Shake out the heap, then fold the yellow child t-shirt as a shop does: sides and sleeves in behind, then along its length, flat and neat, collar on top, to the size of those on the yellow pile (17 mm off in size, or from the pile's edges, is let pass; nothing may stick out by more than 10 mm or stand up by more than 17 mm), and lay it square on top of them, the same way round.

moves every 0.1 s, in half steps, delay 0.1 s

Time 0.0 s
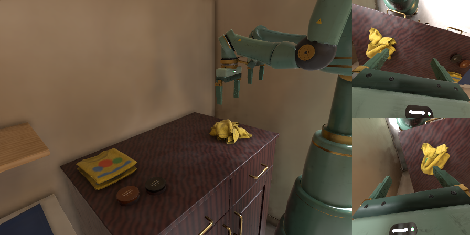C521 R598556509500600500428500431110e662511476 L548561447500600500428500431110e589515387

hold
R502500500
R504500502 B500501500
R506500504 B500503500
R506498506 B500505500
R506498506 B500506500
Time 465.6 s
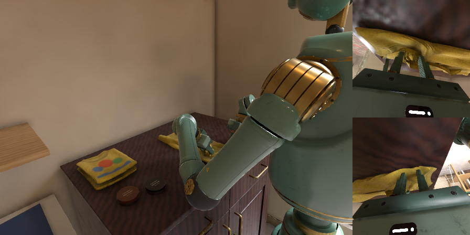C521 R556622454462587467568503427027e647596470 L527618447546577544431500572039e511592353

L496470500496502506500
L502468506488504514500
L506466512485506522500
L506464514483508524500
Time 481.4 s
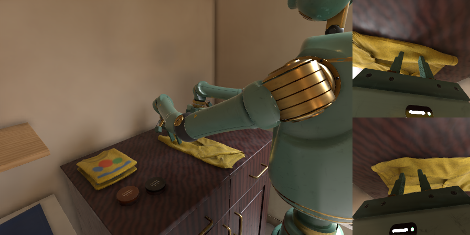C521 R514614496476596489578513439033e597567480 L492618473521596520431500572039e505565393

R488484506524474511500 L498512500
R488484506524474511500 L500510500
R488484508524474511500 L500510500
R486484506524474511500 L498510498
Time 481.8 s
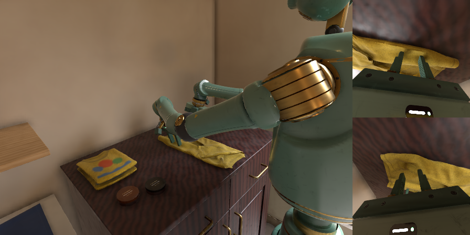C521 R512610498469595500587528459033e598569481 L492620473521596520431500572039e506565394

R486484506522474511500 L498510498
R488484504522474511500 L500510500
R488484506524474511500 L500510500
R486492506526476505500
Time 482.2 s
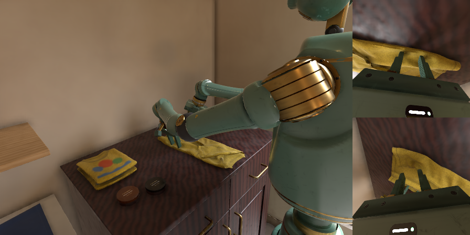C521 R509607499460591509590541482033e601570482 L492623473521596520431500572039e507566394

R486500508526478501500
R484504506526478497500
R486504508528478497500 L500504498
R486504508528478497500
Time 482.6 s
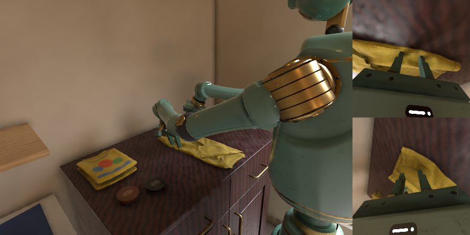C521 R506607501458588519591542505033e601569482 L492623473521596521431500572039e507566394

R484504508528478497500
R484502506528478497500
R484502506528476497500
R484502508528476497500
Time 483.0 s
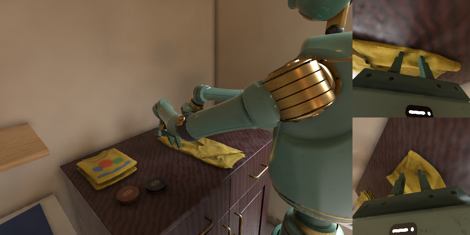C521 R503608503455584530589537528033e599569482 L492623473521596521431500572039e507566394

R484504508528478497500
R484504508528478497500
R484502506528478497500
R484502506528478497500
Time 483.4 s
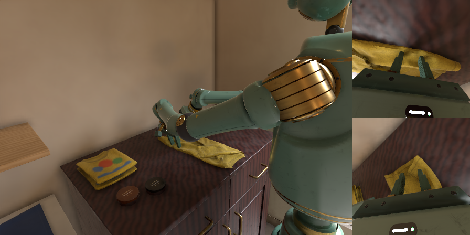C521 R499609504452578539583527549033e598568481 L492623473521596521431500572039e507566394

R484502506528478497500
R484502506526478497500
R486502506524478497500
R490502504516486500500
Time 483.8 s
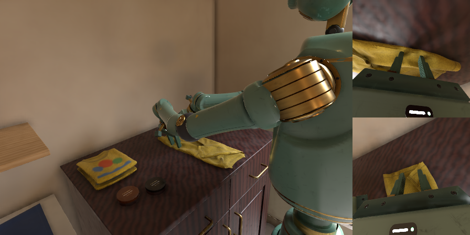C521 R496609506446571545574514566033e598567481 L492623473521596521431500572039e507566394

hold
hold
hold
R496504496502486498495 L500502498504500494500
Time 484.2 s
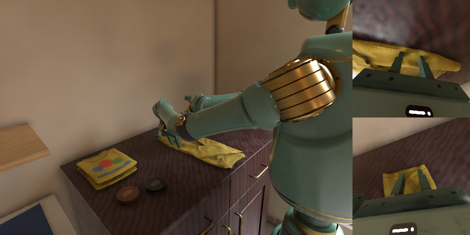C521 R495610506444569547571510570033e598567481 L492623473521596521431500572039e507566394

R492510492506474496500 L498502498510500488500
R490512492506468496500 L498502498514500486500
R490512490506466496500 L500502498516500486500
R490512490506466498500 L500502498514500484500
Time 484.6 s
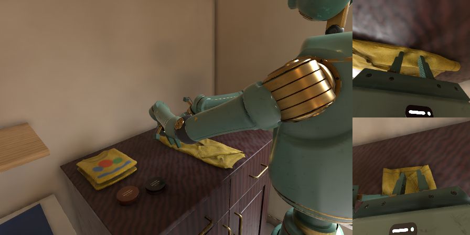C521 R493612505439569539558506581028e599566483 L492623473528592528431500572039e506567392

R490512490506466498500 L500500498514500484500
R492514490506466496500 L500502498514500486500
R492514490504468496500 L500500498514500486500
R494518492502478498500
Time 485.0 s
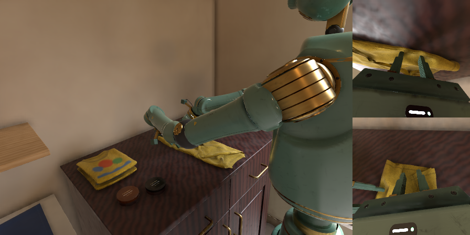C521 R491615503433569526536500593028e600565485 L492622473538585537431500572039e505569389

R496522498 L500502498504498496500
R500526500
R500524498 L500502498500500500500
R500516500
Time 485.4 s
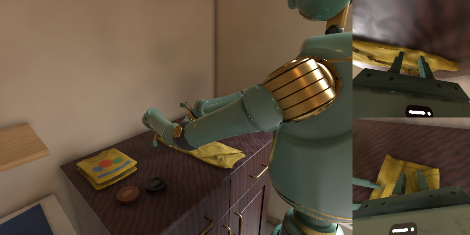C521 R490620502431569522530500595028e599565484 L491622473540583539430500572039e505570388

R500506500
hold
hold
R500500500500500500497
hold
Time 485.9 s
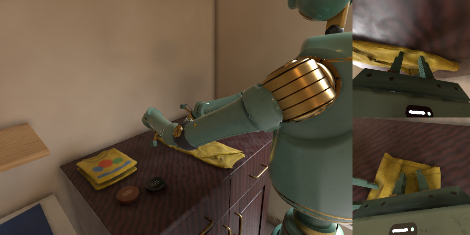C521 R490621502431569522530500595028e598566483 L491622473540583539431500572039e505570388

R500500498500500500497
hold
R500498500500500500497
R500498500
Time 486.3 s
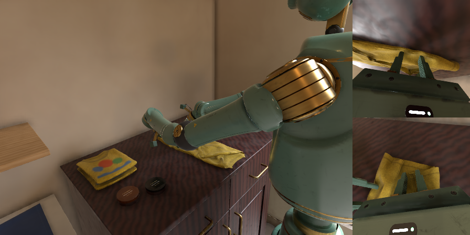C521 R490621502431569522530500595022e598566483 L491622473540583539431500572039e505570388

R500500500500500500497
hold
R500500500500500500497
hold
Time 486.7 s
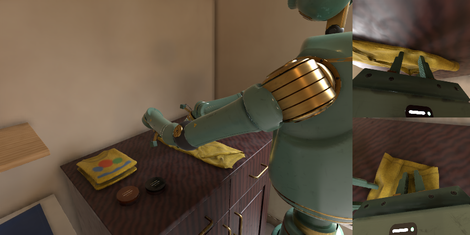C521 R490621502431569522530500595017e598566483 L491622473540583539431500572039e505570388

R500498498500500500497
hold
R500500500500500500497
hold
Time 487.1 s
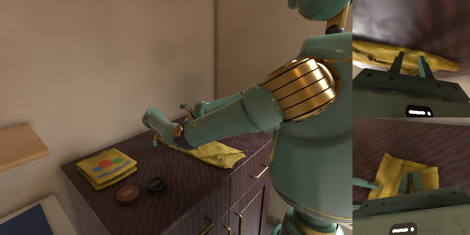C521 R490621502431569522530500595011e598566483 L491622473540583539431500572039e505570388

R500500500500500500497
hold
hold
hold
R498494502500506500500
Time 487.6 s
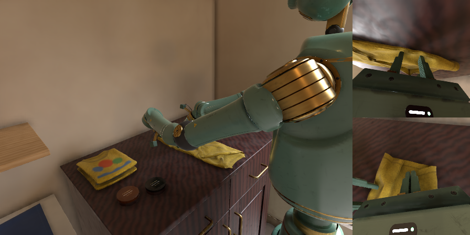C521 R490621502431569522530500595002e598566483 L491622473540583539431500572039e505570388

R496490506500512500500
R494488506500514500500
R494488508502516500500
R494492512502524502500
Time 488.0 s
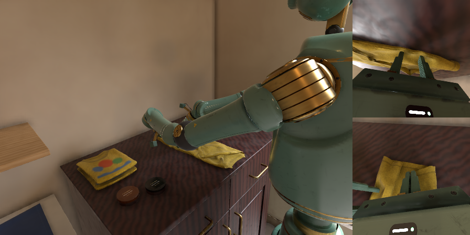C521 R489620503433569526536500593002e597565482 L491622473540583539431500572039e505570388

R492496514502530502500
R490500516502534502500
R490500514502534502500
R492504514502528502500
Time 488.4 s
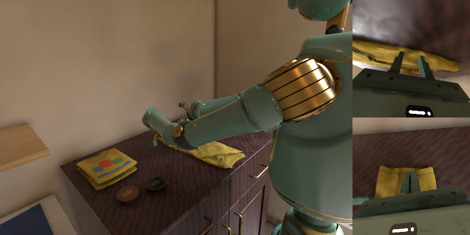C521 R488619506437568537551500586002e592566477 L491622473540583539431500572039e505570388

R492506512502522502500
R494508512502520502500
R494508510502518502500
R496504506502512500500
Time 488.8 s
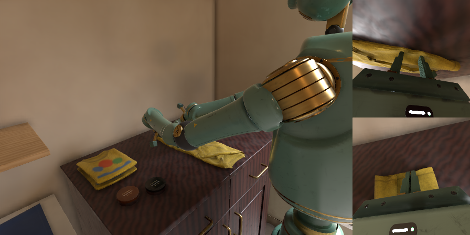C521 R486620509446567550568500574002e585565470 L491622473540583539431500572039e505570388

hold
hold
hold
R500500500498500502520
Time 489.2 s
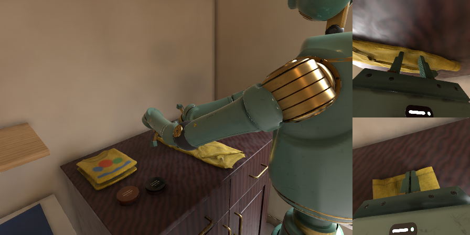C521 R486620510448567554571499570002e582563466 L491622473540583539431500572039e505570388

R498500498496500504500
R496498496492500508500
R492498490490500510500
R488498486490500510500
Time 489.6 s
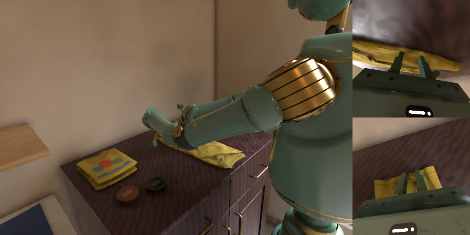C521 R485620509446566551571505570022e583564467 L491622473540583539431500572039e505570388

R488500486492500508500
R490498488492500508500 L500500498
R502488498494500504500 L494486496496500508500
R516474508 L488470492494500518500
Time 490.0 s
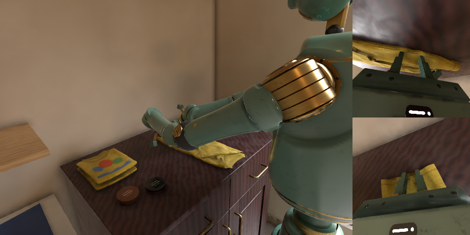C521 R483620507442566547571513569022e583564467 L491622473540583539431500572039e505570388

R528466515 L486460490493500524500
R528470515498500498500 L490460492493500522500
R518480510 L494474496494500514500
hold
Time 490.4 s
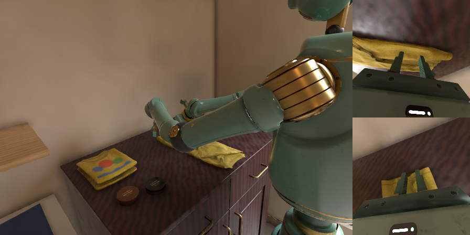C521 R488614510442567546571514569022e590565475 L489614471526590535431492572039e502570385

hold
L500498498
R500498500500498500487 L500498500502502502470
R504498502502496498500 L492496502504510512500
